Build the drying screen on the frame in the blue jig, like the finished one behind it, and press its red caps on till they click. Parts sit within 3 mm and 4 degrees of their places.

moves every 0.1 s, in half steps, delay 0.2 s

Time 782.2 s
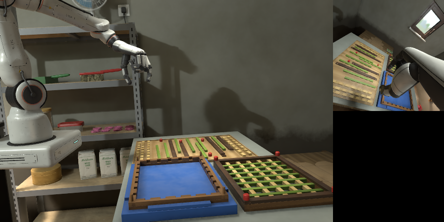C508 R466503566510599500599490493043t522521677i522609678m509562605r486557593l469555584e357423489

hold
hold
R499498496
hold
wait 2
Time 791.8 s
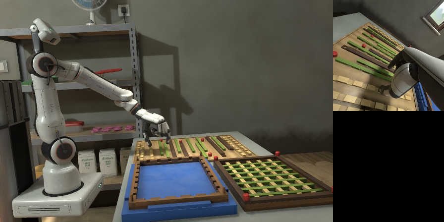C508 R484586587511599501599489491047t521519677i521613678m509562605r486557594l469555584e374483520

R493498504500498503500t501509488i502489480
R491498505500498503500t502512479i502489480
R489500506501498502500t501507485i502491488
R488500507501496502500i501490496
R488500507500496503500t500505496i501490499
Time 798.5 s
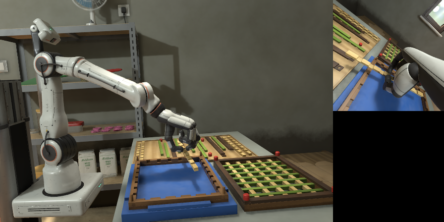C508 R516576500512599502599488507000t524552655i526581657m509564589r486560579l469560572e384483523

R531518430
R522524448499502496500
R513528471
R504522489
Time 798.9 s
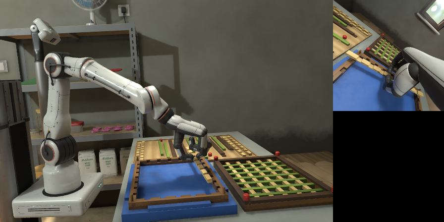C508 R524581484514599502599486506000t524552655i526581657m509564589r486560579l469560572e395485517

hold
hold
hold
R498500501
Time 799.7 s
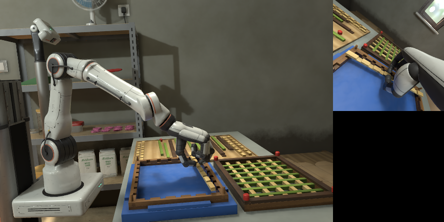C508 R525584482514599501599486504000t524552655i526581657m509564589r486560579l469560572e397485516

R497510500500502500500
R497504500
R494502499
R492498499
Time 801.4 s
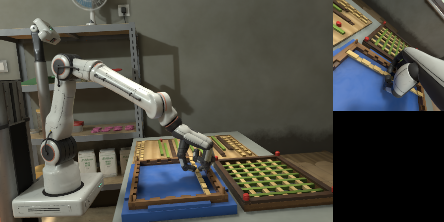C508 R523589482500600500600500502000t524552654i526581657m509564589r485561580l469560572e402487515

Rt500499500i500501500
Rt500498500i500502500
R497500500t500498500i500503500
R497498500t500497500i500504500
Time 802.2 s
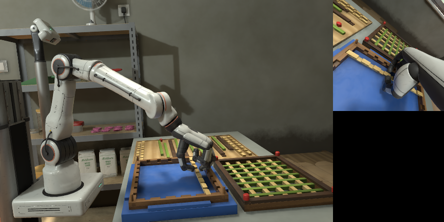C508 R523588482500600500600500502005t524548654i526585657m509564589r485561580l469560572e402487515

R481444534502502499500t500498500i499502499m500499508r501496507l500498505
R470448558500502497500t500493500i499507499m500500509r500498508l501498507
R460460577500502497500t499487501i498512500m500499507r500500505l500500504
R456470588500502497500t498483505i497516505m500498506r500500506l501500502
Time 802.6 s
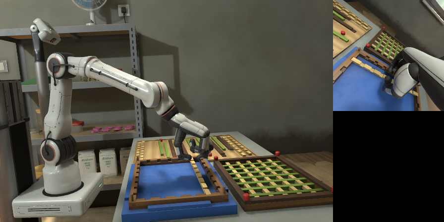C508 R518576492501600500600499501011t524544654i525590656m509563600r486557588l469557580e393484520

R455478592502502499500t495484514i497517515m500500503r500500503l501500502
R453488594502502499500t498486519i498515520m500500503r500500503
R452492595502502499500t501491516r500500502
R453496596502502499500l500499502
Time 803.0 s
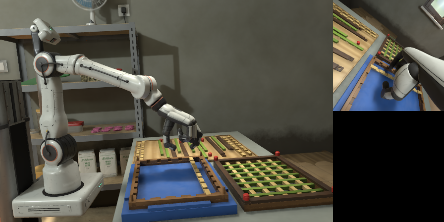C508 R510572510504600500600496499039t520526668i521610671m509562604r486557592l469557582e376483526

R454498595502502499500t501500502i500501501
R454500595502502499500t502500500
R453500596t501498500l501499501
R453500596502500499500t500497501
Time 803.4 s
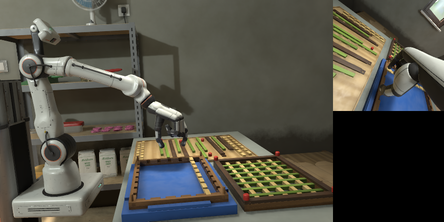C508 R498572534506600500600494496045t523522676i521614677m509562606r486557594l469556584e362485524

R453500596503502497500t497498501l501500500
R454500595
R454502595503502500500
R454508595503502500500i500500501
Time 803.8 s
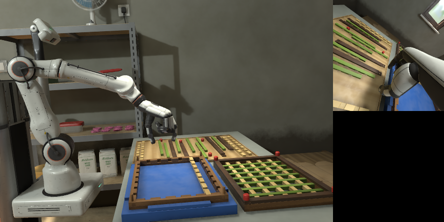C508 R488572555508600500600492495047t521519677i521614677m509562606r486557594l470556584e355487517

R454512595503502497500
R453518594
R454526588503500500500
R462538573503500500500
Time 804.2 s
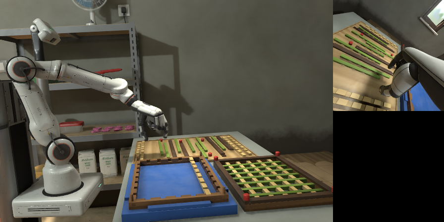C508 R478575575511599501599489493047t521519677i521614678m509562606r486557594l470556584e359487510

R474546553
R485544528501500502500
R492538509
R497522503
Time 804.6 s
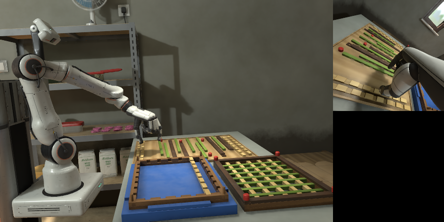C508 R473583585512599500599488492047t521519677i521614678m509562606r486557594l470556584e367485511

hold
hold
hold
R499510498501502502500
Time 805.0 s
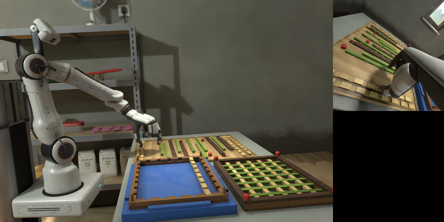C508 R472586586511599501599489493047t521519677i521614678m509562606r486557594l470556584e368485512

R499520498
R499520498
R502512499
R507504499
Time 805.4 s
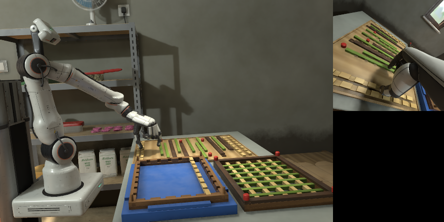C508 R472589586511599501599490492047t521519677i521614678m509562606r486557594l470556584e369484514

R516500500
R520500499
R520500499
R520500499t501501499
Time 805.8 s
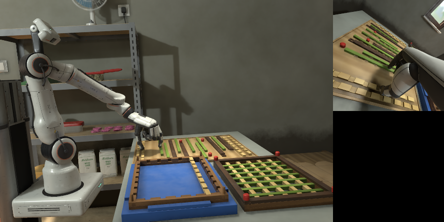C508 R475590586510599501599490492048t521518677i521614678m509562606r486557594l470556584e371484516

R517500499
R509496498
R502490499
R500480500
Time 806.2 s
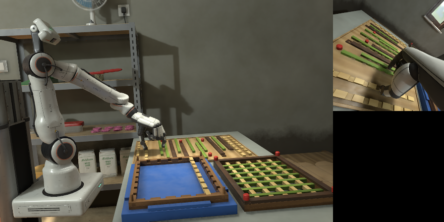C508 R478590586510599501599490492047t522519676i521614678m509562606r486557594l470556584e372484518

R500474500
R500482497t500500501
R500494497
hold
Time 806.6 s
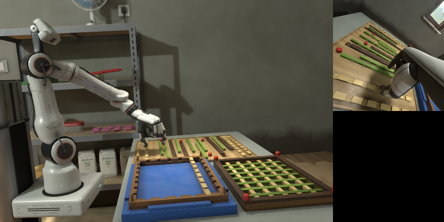C508 R478585586511599501599489492047t522519676i521614678m509562606r486557594l470556584e371484516

hold
R496498501t500503496i500494491
R493498504501498502500t501509487i502489480
R491498505t502512478i502489479
R489500506500496503500t501506485i502491487
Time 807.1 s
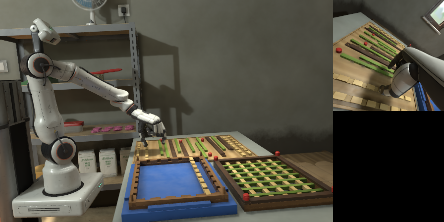C508 R478585587510599502599490492039t522524673i522606669m509562606r486557594l470556584e370484516

R488500507t500502491i501490496
R486498509500496503500t500505497i501489500
R485498510500496503500t501511497i501489500
R484500508500496503500i500495500
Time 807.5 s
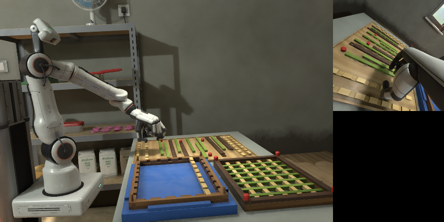C508 R475585589509600502599491495024t523532656i524593657m509562606r486557594l470556584e370484515

R482502510499494506500i501496500
R482502513499494506500t500506500
R482506513501494504500t500497500i501498499
R484512508501494504500t500500499i500495498m500500497r500500497l500500498
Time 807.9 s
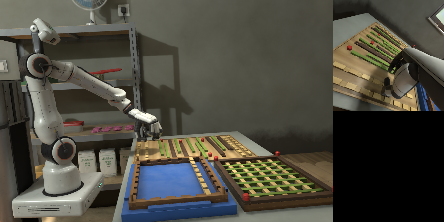C508 R472586591506600501600494498011t524542654i525588657m509562606r486557594l470556584e370484515

R489514506498494504500t500502500i499499500m499500500r500500499l500500501
R491516505498496504500t500506500r500500501l500500501
R493516504501496504500t500502500i500500501r500500501l500500501
R496514501503496503500t501504498i501496498m500500498r500501498l501500498
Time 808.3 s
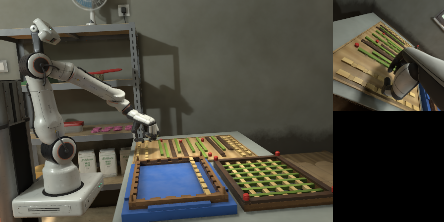C508 R468589593503600500600497503007t524545654i525585657m509562605r486557593l470556585e371484515

R500512500501496502500t501500500i500500499m500500501r499500500l501500500
R500512500t500502501i499501500m500500501r500500501
R499512498498498501500i499503501l500500501
R499510498
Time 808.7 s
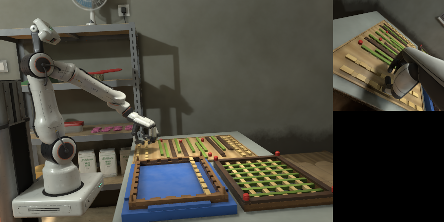C508 R468592594501600501600499505005t525547654i525585656m509561605r486557593l470556584e372484516

hold
hold
Ri501500500
hold
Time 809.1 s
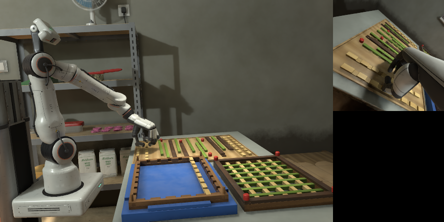C508 R467594594501600500600499506005t524548655i526586657m509562606r486557594l470556585e373484517

R500500497
R500508497i499500500
R500516500503498500500
R500518500
R500514500500498500500
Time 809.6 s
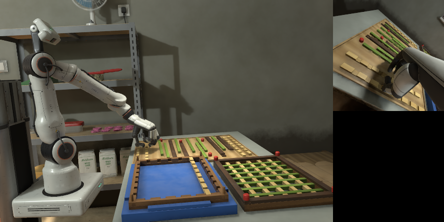C508 R467596594501600501600499507005t524548655i525586657m509562606r486557594l470556585e373484518

hold
R499502498
hold
Rt500505500i500495500
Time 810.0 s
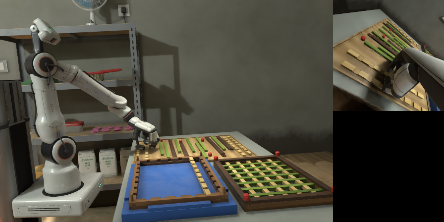C508 R467597594501600501600499507005t524548655i525586657m509562606r486557594l470556585e374483519

hold
Ri501495500
Rt500498500i501495500
Rt500500499i500497499m500501499r500500499
Rt500502498i500497498m500500496r500500496l500500497
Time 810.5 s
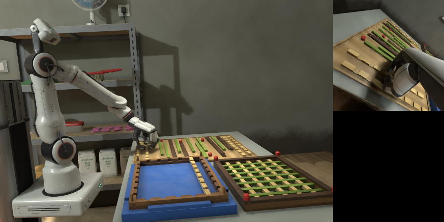C508 R467598594501600501600499507000t524552655i526583657m509561605r486557594l470556585e374484519

Rt501504498m500500495l501500496
Rt501505498i501497498m500500495r500500496
Rm500500496r500501496l501501497
Rm500501496l500501497
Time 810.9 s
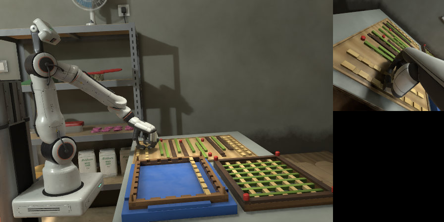C508 R467598594501600501600499507000t524551654i526581656m509562600r486557590l470556581e374484519

Rt500505498i500496498m500501496r500501497l500501497
R502490499t500506498i500495498m500501496r499501497l500501497
R502474499
R503456497t501507497i501494497m500500497r500501497l500501497
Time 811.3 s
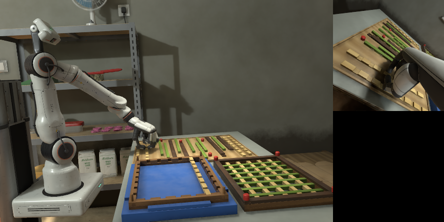C508 R468597594501600501600499508000t524551654i526581656m509563595r486558586l470557578e374484518

R506440492502500499500t501508497i501493497m500500497r500501497l500501497
R515434474m500501496r500501496
R524434451500500497500r500501497l500501498
R532446429
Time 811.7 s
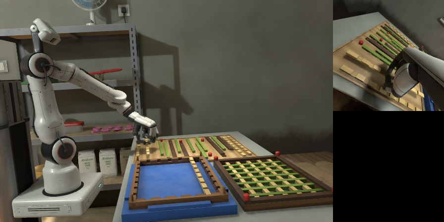C508 R469587593501600502600498508000t524552654i526581657m509563592r486559583l469558575e368485514

R539460416499502496500m500500499r499502498l500501499
R542476410
R543488405
R543494402499500496500
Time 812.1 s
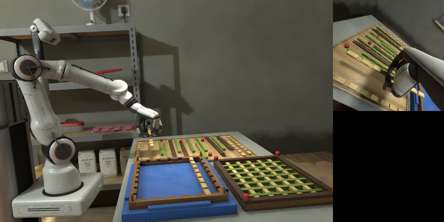C508 R476577577504600502600496507000t524552655i526581657m509564590r486560580l468559573e359487512

R542498403
R537500401499502496500
R536502400498502494500
R532502401
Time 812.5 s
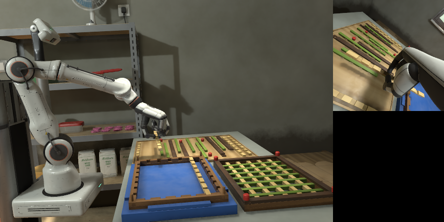C508 R487575553506600503600494507000t524552655i526581657m509564589r485561580l468560573e354487518

R532500401497502497500
R532500401499502496500
R533502399
R535502398496500495500
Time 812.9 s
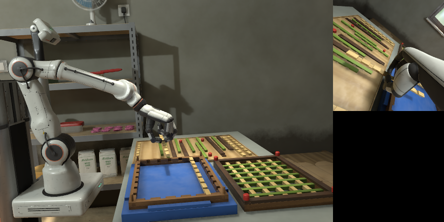C508 R494575535508600502599492507000t524552655i526581657m509564589r485561580l468560573e357486525

R533502402496500495500
R532500401499502496500
R533502399499502496500
R533504402
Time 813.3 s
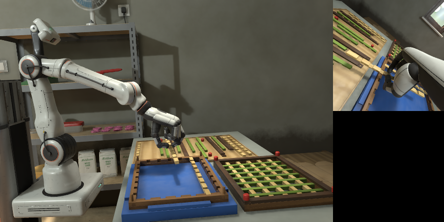C508 R502575513511599502599489507000t524552655i526581657m509564589r485561580l468560573e368484528

R533508408497500497500
R531514415498500494500
R525518427
R518524446
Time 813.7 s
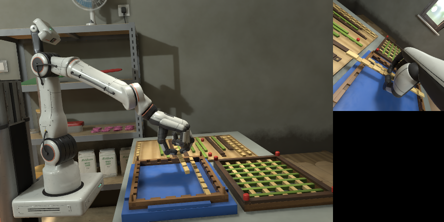C508 R510577491513599502599487506000t524552655i526581657m509564589r485561580l468560573e382483524

R510528471
R503524487
hold
hold
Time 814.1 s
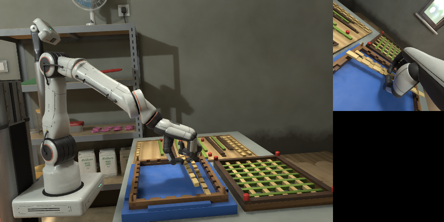C508 R513582481514599502599486506000t524552655i526581657m509564589r485561580l468560573e389484519

R500498503499502498500
hold
hold
R498508501503502500500
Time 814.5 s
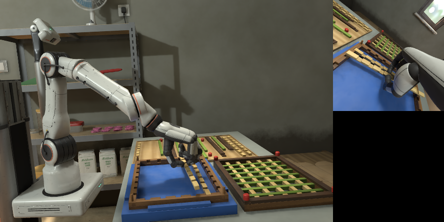C508 R513583481515599501599485505000t524552655i526581657m509564589r485561580l468560573e389484520

R497516503505504503500
R497516503
R498510501
R494506499
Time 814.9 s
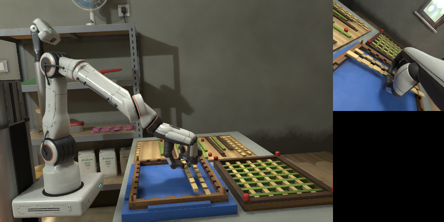C508 R513585481514599503599486503000t524552655i526581657m509564589r485561580l468560573e390484519

Rt502507497
R492502499
R492504499
hold
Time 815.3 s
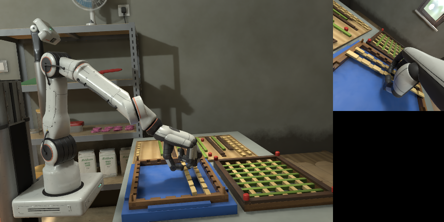C508 R513586481514599503599486503000t524552655i526581657m509564589r485561580l468560573e389484519

R498502501
R501504502501500507500
R503506500500500516500
R503506500500500518500
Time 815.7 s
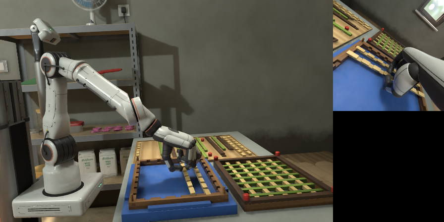C508 R512587481513599503599487503000t524552655i526581657m509564589r485561580l468560573e390484519

R503506500498502517500
R502504499498502510500
hold
hold
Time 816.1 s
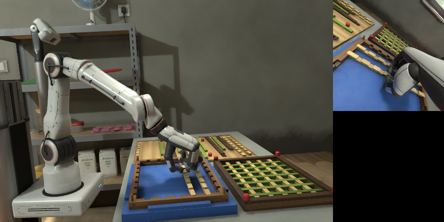C508 R512589482500600503600500503000t524552655i526581657m509564589r485561580l468560573e394485517

hold
Rt501504498i501496498
R500502500t500499500i500499500
Ri500501500
R498500501t500498500i500502500
R497498500t500498500i499504500
R498496501t500497500i499504500
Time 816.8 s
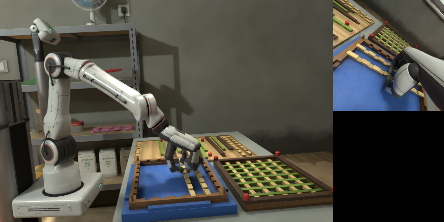C508 R512589481500600502600500503000t524551655i526581657m509564589r485561580l468560573e394485517

R500484500i499504500
R498470504t500498500m500499505r500498503l501498503
R491460520i500501500m500498510r501496505l501498504
R482458544m500497511r500497509l501497508
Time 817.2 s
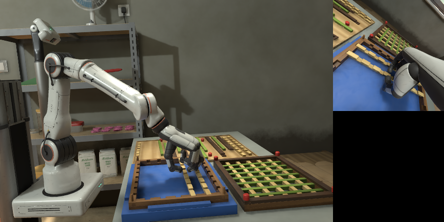C508 R512587481500600502600500503005t524548655i525586657m509564590r485561580l468560573e393484518

R471464566500498500500m500500509r500499505l500499505
R464472582m500500506r500500504l500500504
R460482590r500500503l501500502
R460488593m500500503r500499504l501500502
